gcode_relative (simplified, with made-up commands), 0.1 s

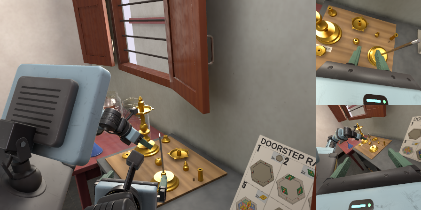R 404 -57 361, 20 94 -27, 96 -24 -11, 110. L 450 457 177, 61 28 -74, 40 -91 -1, 41. Base. Camera 420 -587 718, 9 94 -34, 99 -12 -9

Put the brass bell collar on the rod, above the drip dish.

T2 G91 G1 X4.1 Y8.9 Z10.1 A0.7 B-0.2 C4.0 S41.1
